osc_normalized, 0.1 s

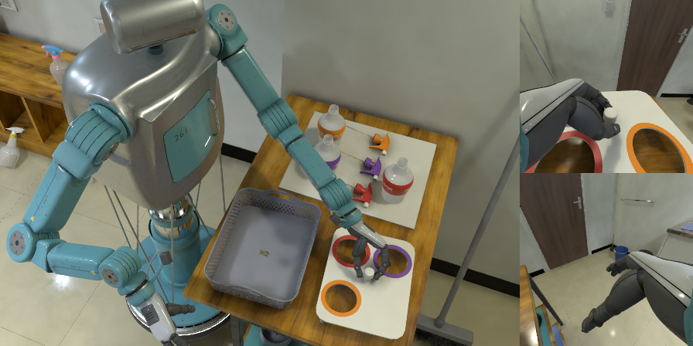R 415 -410 973, 47 40 -79, 64 -77 0, 96, tips 15 -12 123, 21 106 124, 4 106 125. L 677 -8 871, 30 -64 -70, -91 -42 0, 26, tips 15 -24 124, 21 -65 125, 4 -64 125. Base. Camera 808 -778 2151, -33 55 -77, 86 52 0

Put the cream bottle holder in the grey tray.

[0.000, 0.000, 0.000, 0.000, 0.000, 0.000, -1.00, 0.000, 0.000, 0.000, 0.000, 0.000, 0.000, 0.000, 0.000, 0.000, 0.000, 0.000, 0.000, 0.000, 0.000, 0.000, 0.52, 0.000, 0.000, 0.000, 0.000, 0.009, 0.000, 0.000, 0.008, 0.000, 0.000, 0.000, 0.000]
